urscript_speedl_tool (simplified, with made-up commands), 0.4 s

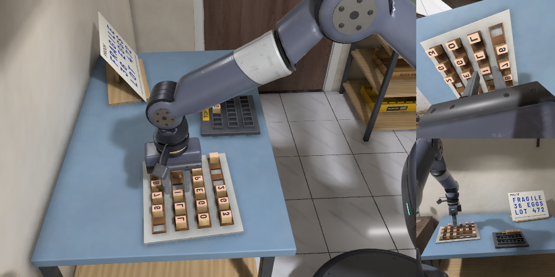R -76 643 561, 1 100 0, -99 1 -13, 31. Camera 698, -1 67 75, 100 1 0

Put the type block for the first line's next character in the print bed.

speedl(in_tool([0.000, -0.002, 0.040, 0.00, 0.00, 0.00]), a=5)
rq_move(183)
